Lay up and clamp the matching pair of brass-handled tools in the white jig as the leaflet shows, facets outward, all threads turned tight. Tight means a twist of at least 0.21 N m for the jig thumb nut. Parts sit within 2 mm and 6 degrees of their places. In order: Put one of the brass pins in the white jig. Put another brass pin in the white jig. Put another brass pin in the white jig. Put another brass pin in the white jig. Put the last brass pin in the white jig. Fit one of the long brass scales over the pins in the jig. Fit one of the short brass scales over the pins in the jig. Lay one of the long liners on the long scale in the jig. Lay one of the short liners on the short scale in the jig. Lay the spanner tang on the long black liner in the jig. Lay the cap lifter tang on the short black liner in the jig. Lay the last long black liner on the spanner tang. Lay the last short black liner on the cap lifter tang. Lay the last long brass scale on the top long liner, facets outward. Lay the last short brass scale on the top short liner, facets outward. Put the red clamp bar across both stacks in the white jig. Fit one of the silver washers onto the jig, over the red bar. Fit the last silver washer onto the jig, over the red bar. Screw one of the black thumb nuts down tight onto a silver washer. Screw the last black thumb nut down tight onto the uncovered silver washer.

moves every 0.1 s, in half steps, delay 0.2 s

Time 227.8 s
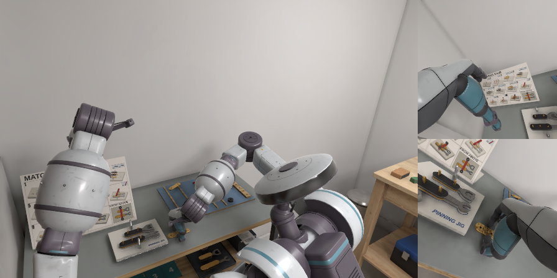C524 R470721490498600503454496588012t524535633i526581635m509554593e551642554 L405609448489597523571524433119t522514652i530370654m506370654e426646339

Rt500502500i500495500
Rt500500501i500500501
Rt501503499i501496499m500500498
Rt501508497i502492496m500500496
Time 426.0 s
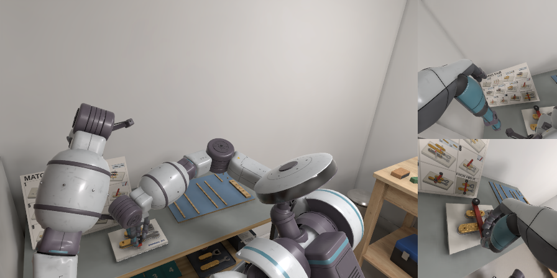C524 R435703463501600500500500600026t522534653i534579655m508581655e514633514 L405609448489597523571524433119t522514652i530370654m506370654e426646338

R503500501498394501500t500497500i500506499m500505499
R501500502498390501500i500502500m500501500e564536597
R501500502498390501500t500501500
R501502502498392501500i500499500e578540595
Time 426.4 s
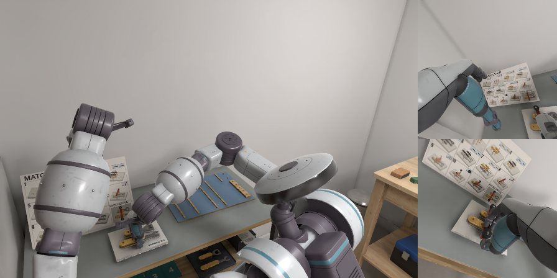C524 R435703462501600501439500579037t522530653i534587654m509587654e525633529 L405609448489597523571524433119t522514652i530370654m506370654e426646338

R501500502497394502500
R501500502497402502500e566542570
R502502503497410502500
R499500503496414500500
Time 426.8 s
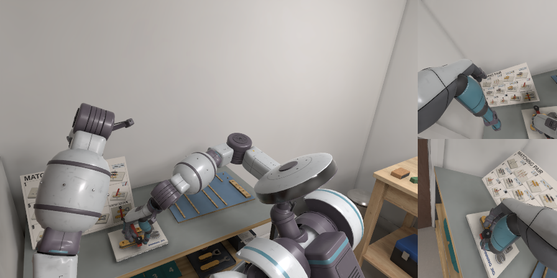C524 R435703462501600502401501515035t522531653i534586654m509586654e539641545 L405609448489597523571524433119t522514652i530370654m506370654e426646338

R499502503497420499500
R498502504497424499500
R498502501497426499500e501552509
R498502501497428499500e494544502
